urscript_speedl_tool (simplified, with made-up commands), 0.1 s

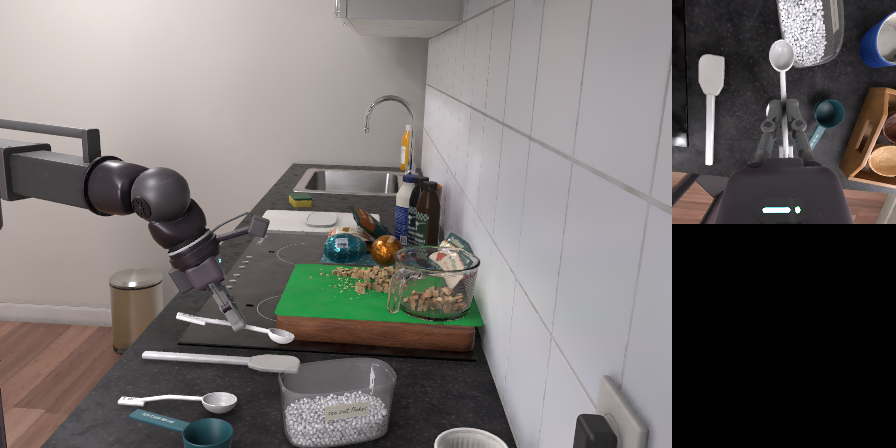R -125 345 807, 49 87 1, 13 -6 -99, 5. Camera 1401, 1 25 97, 100 -3 0

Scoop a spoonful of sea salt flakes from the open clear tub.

speedl(in_tool([0.057, 0.105, 0.084, 0.05, -0.66, -0.19]), a=5)
rq_move(255)
